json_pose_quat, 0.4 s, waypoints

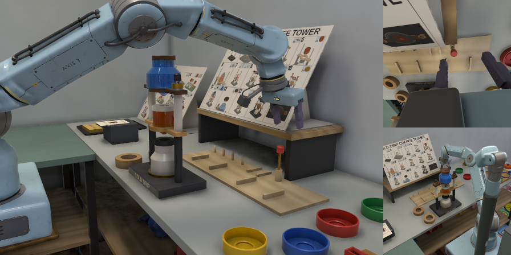R 745 -183 975, 29 3 -96, 11 -99 0, 60. Camera 115 -840 1146, 48 85 -21, 87 -49 0
{"arm": {"position": [0.745, -0.183, 0.975], "rotation": [0.009, -0.988, -0.054, -0.147], "gripper": 0.060}}

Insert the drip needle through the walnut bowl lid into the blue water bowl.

{"arm": {"position": [0.744, -0.186, 0.905], "rotation": [0.009, -0.988, -0.053, -0.147], "gripper": 0.025}}
